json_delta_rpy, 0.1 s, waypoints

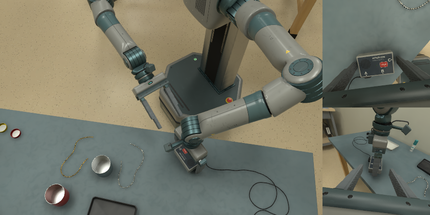R 508 399 122, -3 88 -47, 100 4 0, 82. L 504 531 22, 0 0 -100, 4 -100 0, 124. Camera 751 792 1089, -22 -41 -88, -86 51 -2

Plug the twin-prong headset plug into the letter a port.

{"right": {"position": {"x": 0.3, "y": -0.1, "z": -0.2}, "rotation": {"roll": 0.1, "pitch": -0.1, "yaw": -0.1}}, "left": {"position": {"x": 0.5, "y": -0.4, "z": 0.6}, "grip": 0.54}}
